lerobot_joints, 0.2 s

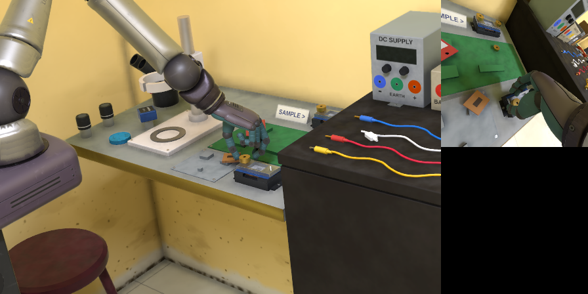R joints -18 53 -42 113 129 8 -81, 513 -181 50, -1 0 -100, 65 -76 -1, 26, tips 13 25 125, 24 66 125, 6 66 125, -10 40 66, -22 39 60. Torso joints 668. Camera -593 -1151 742, 66 63 -41, 64 -76 -13
{"j1.pos": -18.0, "j2.pos": 52.7, "j3.pos": -41.6, "j4.pos": 112.7, "j5.pos": 129.4, "j6.pos": 7.5, "j7.pos": -80.9, "grip.pos": 27, "thumb_x.pos": 13.5, "thumb_y.pos": 25.1, "thumb_z.pos": 124.9, "index_x.pos": 23.5, "index_y.pos": 65.8, "index_z.pos": 125.4, "middle_x.pos": 6.2, "middle_y.pos": 66.3, "middle_z.pos": 125.5, "ring_x.pos": -10.1, "ring_y.pos": 40.3, "ring_z.pos": 66.0, "little_x.pos": -21.7, "little_y.pos": 38.6, "little_z.pos": 59.6, "t1.pos": 667.9}

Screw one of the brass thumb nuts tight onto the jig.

{"j1.pos": -21.7, "j2.pos": 53.4, "j3.pos": -45.0, "j4.pos": 116.1, "j5.pos": 131.6, "j6.pos": 10.3, "j7.pos": -81.1, "grip.pos": 25, "thumb_x.pos": 15.1, "thumb_y.pos": 27.3, "thumb_z.pos": 124.5, "index_x.pos": 23.6, "index_y.pos": 66.1, "index_z.pos": 125.5, "middle_x.pos": 6.1, "middle_y.pos": 66.5, "middle_z.pos": 125.5, "ring_x.pos": -10.1, "ring_y.pos": 40.4, "ring_z.pos": 66.1, "little_x.pos": -21.2, "little_y.pos": 39.4, "little_z.pos": 58.8, "t1.pos": 667.1}
